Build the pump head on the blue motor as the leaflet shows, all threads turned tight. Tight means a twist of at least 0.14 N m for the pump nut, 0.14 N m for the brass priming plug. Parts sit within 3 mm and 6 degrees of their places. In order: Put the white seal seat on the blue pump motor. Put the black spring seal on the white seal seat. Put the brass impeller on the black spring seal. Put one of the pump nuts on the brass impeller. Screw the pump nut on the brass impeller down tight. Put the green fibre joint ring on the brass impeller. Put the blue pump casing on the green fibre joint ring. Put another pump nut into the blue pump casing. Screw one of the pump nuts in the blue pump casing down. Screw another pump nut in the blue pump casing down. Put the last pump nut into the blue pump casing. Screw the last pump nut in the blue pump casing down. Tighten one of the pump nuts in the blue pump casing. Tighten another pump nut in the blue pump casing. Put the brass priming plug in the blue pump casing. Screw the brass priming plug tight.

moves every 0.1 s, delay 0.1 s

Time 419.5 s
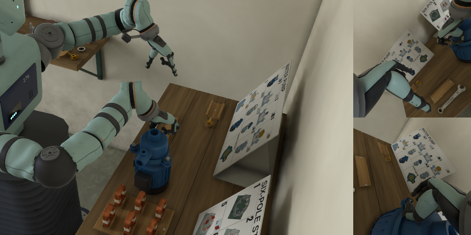C541 R502692446500600500598500520011t515523591i515556591m506536563e442651376 L498665495500600499407500536060t513511603i512411604m505464562e458659565

Rt499505500i500495500
Rt499505500
hold
Rt499498500i501495500
Ri501495500
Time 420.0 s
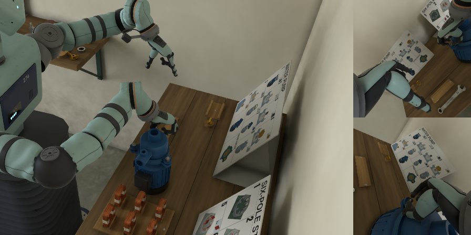C541 R502692446500600500598500520005t516526591i515551591m506536563e442651376 L498665495500600499407500536060t513511603i512411604m505464562e458659565

hold
Ri500495500
Ri500495500
Rt499503498i500497498m500500499
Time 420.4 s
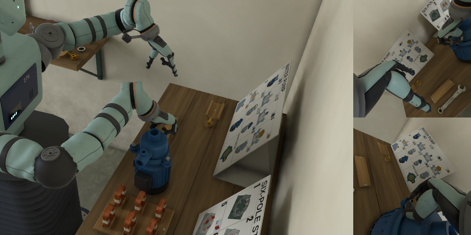C541 R503692446500600500598500520005t516524591i515546593m506536563e442651376 L498665495499600499407500536060t513511603i512411604m505464562e458659565

Rt499505498i501496497m500500498
R497499498500506500500t499507498i501495496m500500497
R498499498500516500500i501494496
R498499498501522500500t500506498i501492496m500500497
R498499498500523500500t501507497i502491495
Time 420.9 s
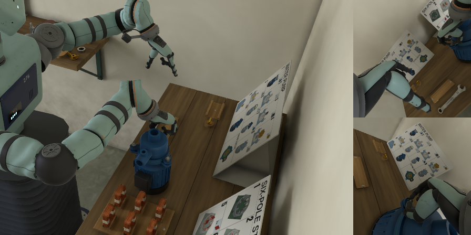C541 R503692446500600500600500504004t514526590i515548592m506536560e443648379 L498665495500600499407500536060t513511603i512411604m505464562e458659565

R498499497500517500500m500500498
Rt502508496i502490494m500500498
R498499498500502499500t502509496i501489493
hold
